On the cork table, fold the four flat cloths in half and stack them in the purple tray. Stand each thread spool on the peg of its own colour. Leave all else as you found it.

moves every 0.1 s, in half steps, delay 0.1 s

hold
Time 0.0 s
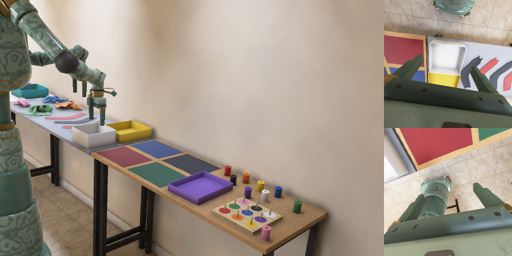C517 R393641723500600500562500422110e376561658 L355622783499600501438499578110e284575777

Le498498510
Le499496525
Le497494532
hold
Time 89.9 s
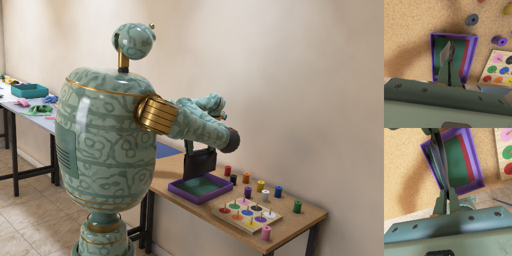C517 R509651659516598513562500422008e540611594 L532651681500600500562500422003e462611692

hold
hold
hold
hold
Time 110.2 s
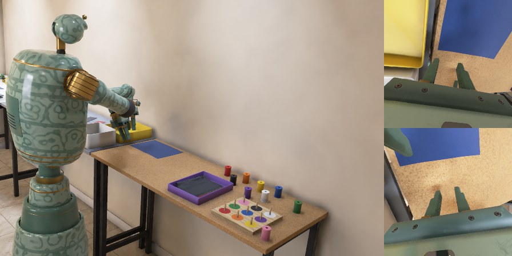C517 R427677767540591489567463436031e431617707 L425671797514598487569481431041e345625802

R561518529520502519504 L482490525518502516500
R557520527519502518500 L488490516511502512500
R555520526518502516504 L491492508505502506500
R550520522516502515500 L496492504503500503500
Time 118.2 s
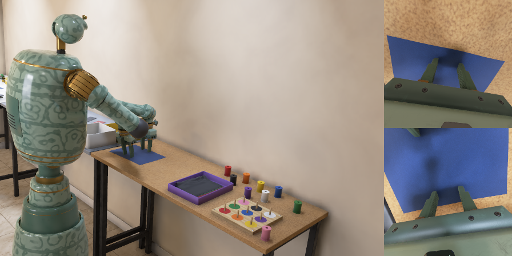C517 R430693751514598515575500433047e449631677 L449693776500600500575500433045e378623775

R497506500501498501500 L499508499501500501500
L499508499
R499504499500500500497
R499504499500500500496 L499504501500498500500
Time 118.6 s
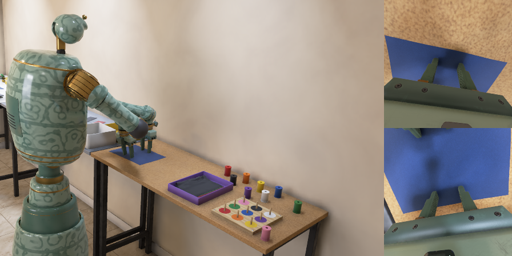C517 R430694751513598515575500434047e449631676 L449694776500600501575501433045e379623773

hold
R499504499499500501503
hold
hold
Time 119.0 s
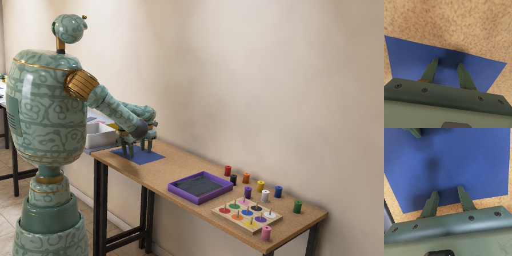C517 R430694751513598515575500434046e449631677 L449694776500600501575501434045e379623773

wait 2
R499506499501500501492 L499504501500500500494
hold
L499504501500500500497
hold
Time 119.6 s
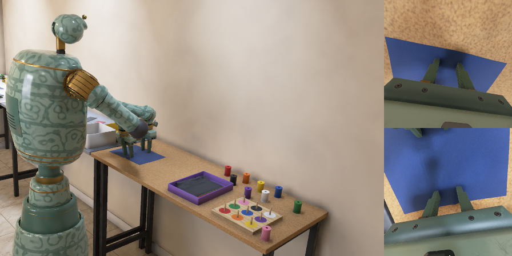C517 R430694751513598515575500434039e449631676 L449694776500600501575501434039e379623774

R497506500500500500493 L499504501500500500495
hold
R497506500500500503490 L499504501500500500490
hold
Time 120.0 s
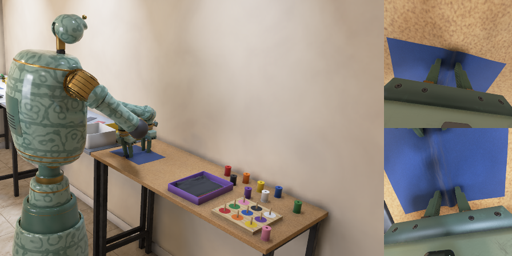C517 R430694751514598515575500434032e449631676 L449694776500600501575501434032e379623774

hold
R499506501500500500492 L499504501499498501492
hold
L499504499500500500500
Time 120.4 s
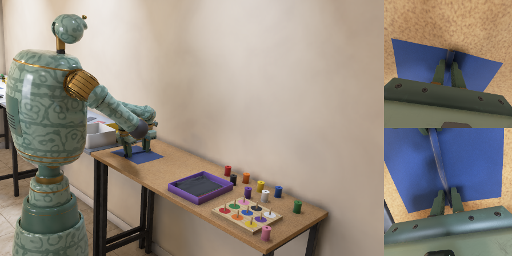C517 R430694751513598515575500434016e449631676 L449694776500600500575501434016e379623773

hold
R497506500500500500493 L499504501500500500494
hold
hold
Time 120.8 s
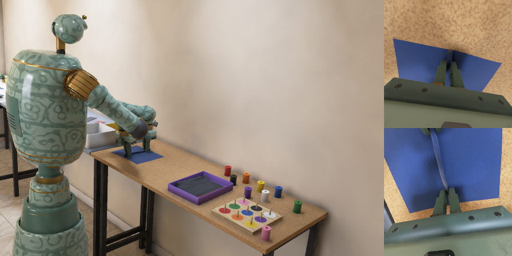C517 R430694751513598515575500434008e449631677 L449694776500600501575501434010e379623773

hold
R497506500501500501495 L499504501500500500495
L499504501500500500495
hold
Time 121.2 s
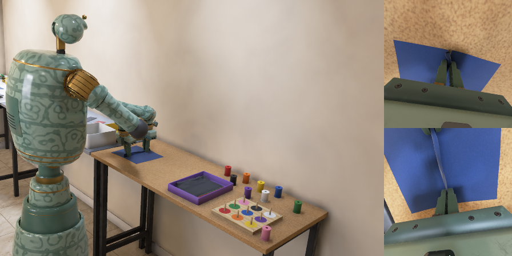C517 R430694751513598516575500434002e449631676 L449694776500600500575500434009e379623773

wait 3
R499502499 L499500501
R499498499 L499496501
R500488500e507490505 L499486501
R500478500 L499474499
R499466499 L499464499
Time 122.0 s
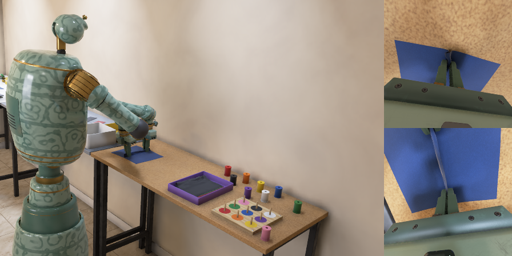C517 R430693751513598516575500434002e450631676 L449693776500600500575501434008e378624774

R499458499 L499458499
R500450500 L500450500
R500444500 L500444500
R500436500 L500438500
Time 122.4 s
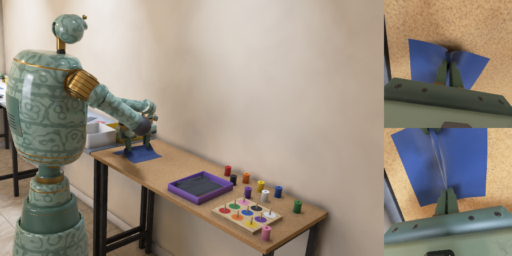C517 R430685751513598516575501434002e452627677 L449685776500600501575500434008e377622778

R499432499 L499432499
R499432499 L499430499
R499434499 L499432499
R500436500 L500436500
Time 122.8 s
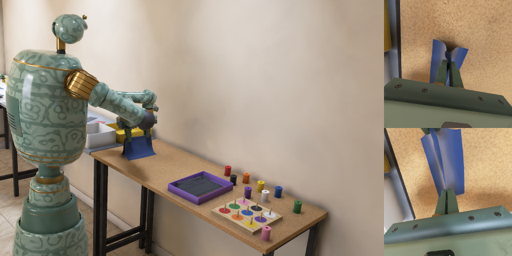C517 R430671751513598516575501434002e456620679 L449671776500600501575500434008e377618782

R500440500 L500440500
R500446500 L500446500
R500454500 L499454499
R499464499 L499464499
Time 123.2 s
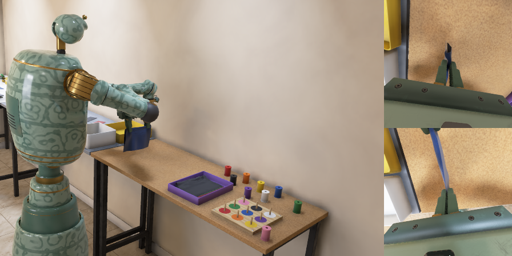C517 R430658751513598516575501434002e460612681 L449658776500600501575500434008e378613785

R499472499 L500472500
R500482500 L500480500
R500490500 L499488499
R499494499 L499494499
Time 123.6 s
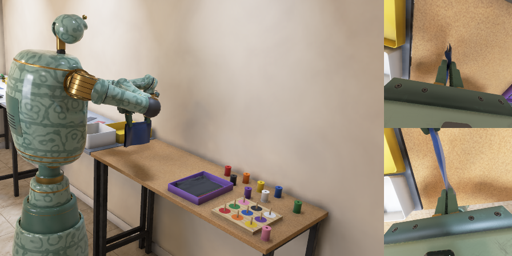C517 R430652751513598516575501434002e461607682 L449652776500600500575500434008e379609786

hold
hold
R500500500
hold
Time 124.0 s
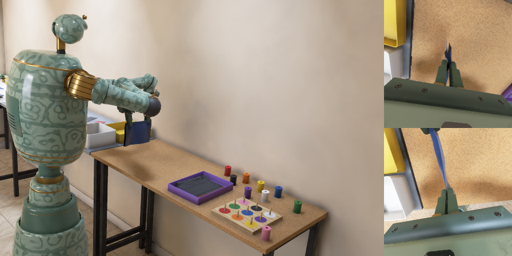C517 R430651751513598516575501434002e461606682 L449651776500600500575500434008e379609786

hold
hold
R497500500
hold
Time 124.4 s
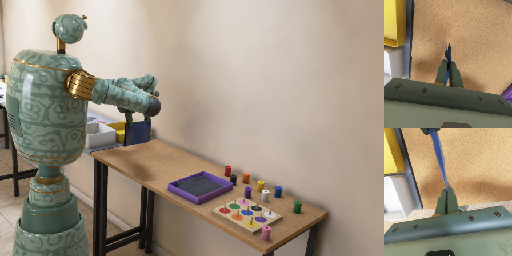C517 R430651751513598516575501434002e461606682 L449651776500600500575500434008e379609786

hold
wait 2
B500498500
B500493500
B501486500
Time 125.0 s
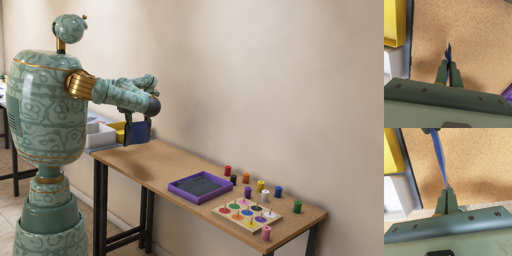C517 R430651751513598516575500434002e461606682 L450651776500600500575500434008e379609786

B501479500
L501500499501500501500 B502472500
B502465500
B502458501
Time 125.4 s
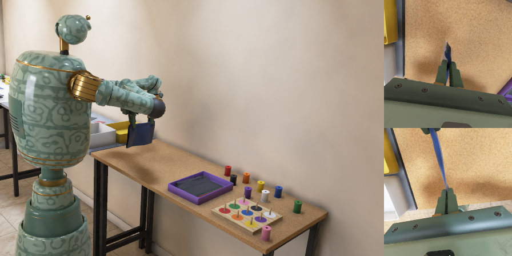C517 R437651743513598516575500434002e467606676 L456651768499600501575501434008e385609780

B502452501
B503447500
B503444500
B503440500
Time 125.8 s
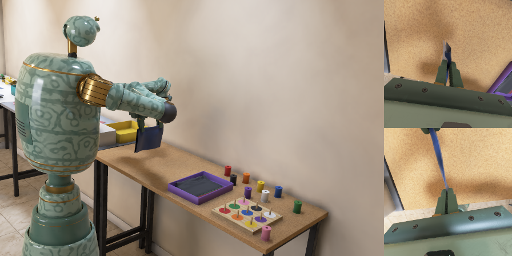C517 R451651728513598516575500434002e480606662 L470651753499600501575501434008e398609765

B503437501
L500498497 B503435501
B503434500
B504434500
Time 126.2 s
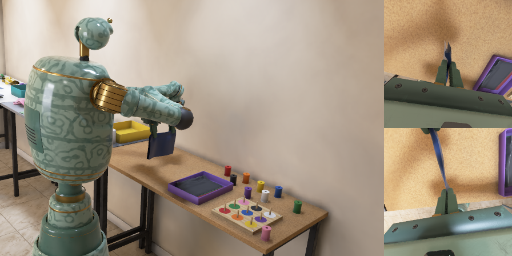C517 R468651708513598516576501435002e497606642 L487651733499600501575501434008e415609745

B504434500
B503436501
B503439501
B503442500
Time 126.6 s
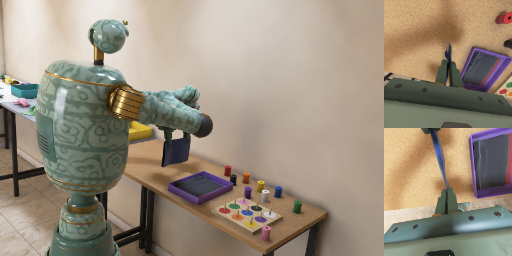C517 R487651687513598516576501435002e516606621 L506651712499600501575501434008e434609724

B503446500
B502451500
B502456500
B502462500
